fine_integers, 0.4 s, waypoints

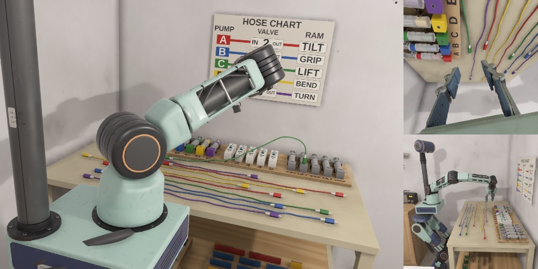R 617 65 941, -7 60 -79, -95 -29 -13, 50. Camera -521 -281 1295, 92 24 -31, 28 -96 7
61671,6525,94052,-21214,14956,5874,5032

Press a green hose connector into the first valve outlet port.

61681,11315,87577,-18589,16338,7863,5031
